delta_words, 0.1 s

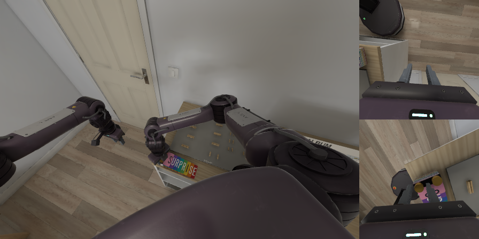R -102 685 246, 0 100 -1, 65 1 76, 37. L -345 619 327, 0 100 0, -94 0 34, 37. Base. Head -26 52. Camera 753, 0 79 62, 100 0 0

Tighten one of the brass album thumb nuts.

R right 8 up 18 near 2 ccw 1 L right 32 down 3 near 11 ccw 1 B500500500
